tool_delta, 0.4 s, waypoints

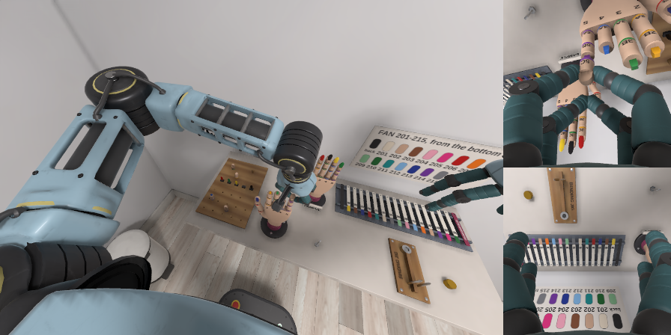R 430 301 160, 0 100 0, -94 0 33, 112, tips 19 -66 131, 19 66 131, -19 66 131, -19 -66 131. L 122 394 260, 21 94 25, -80 2 60, 6, tips 18 10 129, 19 -12 130, -19 -4 130, -19 5 130. Base. Camera 617, 0 75 66, 100 0 0

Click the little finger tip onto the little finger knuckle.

R500500500 L505500515500500500494t500468477i500547453m500543452r500456453 B500500500
